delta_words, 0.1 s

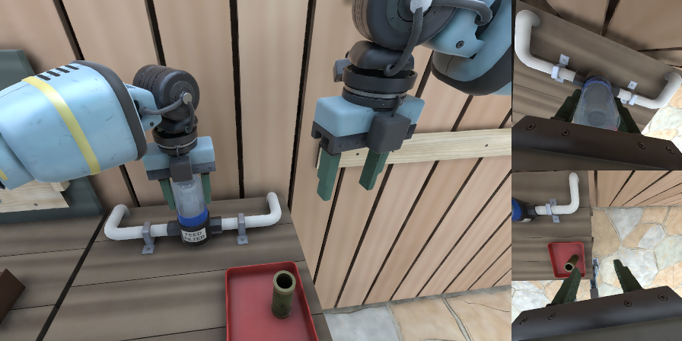R 127 207 261, 0 100 0, 95 0 32, 60. L -129 315 349, 0 100 0, 97 0 25, 56. Base. Camera 1181, 0 58 82, 100 0 0

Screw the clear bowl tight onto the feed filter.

R right 0 tipaway 0 L right 1 cw 2 open 29 B500500500
